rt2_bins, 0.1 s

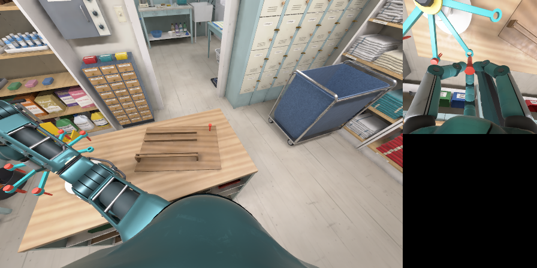R 293 553 1114, 0 -1 -100, 4 -100 1, 15, tips 0 -16 151, 14 8 151, -13 7 152. Base. Head 3 52. Camera 104 6 1561, 62 4 -79, 6 -100 0

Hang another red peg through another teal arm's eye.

0 128 128 127 128 129 128 229 128 128 128 128 128 128 128 128 128 128 128 128 128 128
